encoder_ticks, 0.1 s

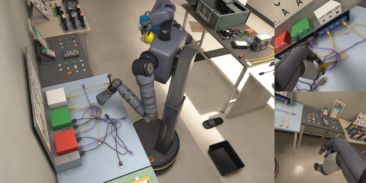R joints -16 50 40 121 84 -90 -12, 367 -397 295, -9 18 -98, 90 43 0, 16, tips 15 25 125, 15 69 126, 7 43 74, -10 40 66, -22 39 60. L joints -26 13 -3 137 -19 -87 64, 335 301 117, 11 -8 -99, -58 -81 0, 1, tips 15 -35 125, 17 -58 126, 7 -45 63, -10 -43 56, -22 -42 51. Torso joints 821. Base. Camera -358 1142 1423, 30 -60 -74, -87 -49 5
1866,2619,2501,3425,3005,1019,1910,16,15,25,125,15,69,126,7,43,74,-10,40,66,-22,39,60,1753,2192,2019,3605,1826,1064,2781,1,15,-35,125,17,-58,126,7,-45,63,-10,-43,56,-22,-42,51,821,0,0,2048

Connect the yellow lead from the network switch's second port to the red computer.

1865,2618,2500,3424,3005,1020,1909,15,15,25,124,15,69,126,7,43,74,-10,40,66,-21,39,59,1740,2188,2089,3627,1811,989,2876,0,18,-59,115,21,-32,116,7,-44,63,-11,-43,56,-22,-42,51,822,0,0,2048
